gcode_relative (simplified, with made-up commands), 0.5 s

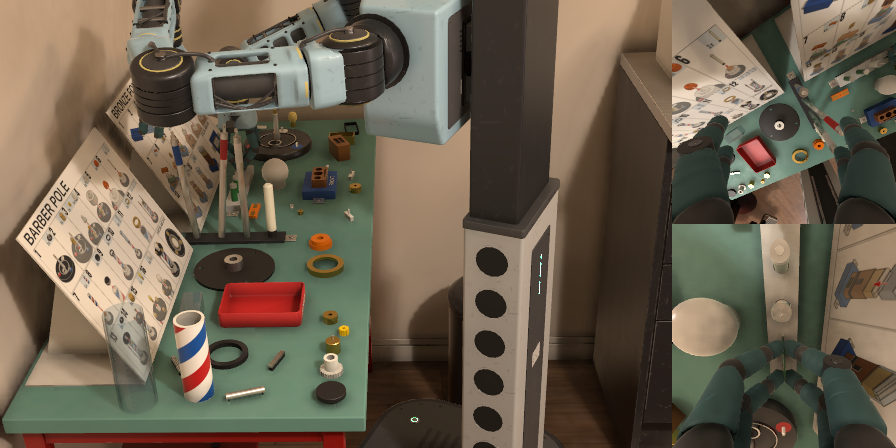R 562 -161 45, 0 0 -100, 91 41 0, 0, tips 19 -6 131, 19 7 131, -19 7 131, -19 -6 131. L 472 162 282, 0 0 -100, -10 -100 0, 112, tips 19 66 131, 19 -66 131, -19 -66 131, -19 66 131. Base. Camera -556 1457 906, 43 -77 -47, -89 -46 -5

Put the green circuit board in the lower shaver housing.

T1 G91 G1 X0.5 Y-0.7 Z14.3
T1 M100 (thumb) 0.0 12.6 -10.8
T1 M100 (index) 0.0 -15.6 -19.8
T1 M100 (middle) 0.0 -15.6 -19.8
T1 M100 (ring) 0.0 14.4 -20.0
